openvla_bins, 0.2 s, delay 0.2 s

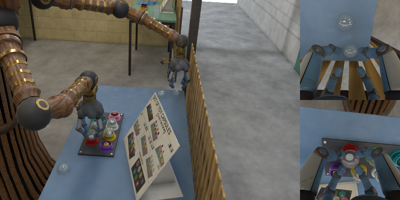R -285 155 1513, -5 87 48, 67 -33 66, 46, tips 0 -32 179, 34 0 179, 0 33 179, -33 0 178. L 178 -103 1986, -5 87 48, -69 -38 62, 69, tips 0 44 179, 44 0 179, 0 -45 179, -45 0 179. Base. Camera 950, 5 -87 -49

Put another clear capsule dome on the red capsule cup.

127 130 130 128 128 128 42 128 123 130 136 128 131 127 136 131 122 128 130 128 144 138 128 128 128 89 128 127 128 127 128 128 128 129 128 129 128 128 128 128 128
